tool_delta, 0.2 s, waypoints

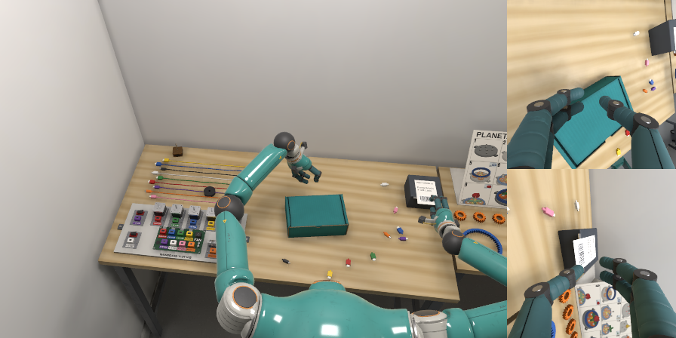R 596 1267 899, 10 42 90, 7 -91 42, 22, tips 0 -20 146, 12 19 147, -12 19 147. L 171 1255 1023, 44 90 5, 81 -38 -44, 22, tips 0 20 145, 12 -19 147, -12 -19 147. Base. Camera 1406, -3 76 65, 100 3 0

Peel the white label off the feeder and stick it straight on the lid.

R498479517500499500501t500500500i500501500m500501500 L500500500500500500501t500500500i500500500m500500500 B500500500
